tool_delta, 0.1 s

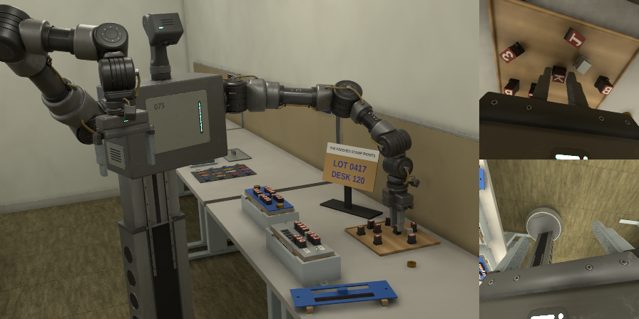R -278 322 1225, 0 100 0, -79 0 -61, 110. L 479 715 1714, 0 100 0, 33 0 -94, 27. Base. Camera 750, -2 26 97, 100 6 0

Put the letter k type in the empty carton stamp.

R499500500 L500500503500500500485 B500500500
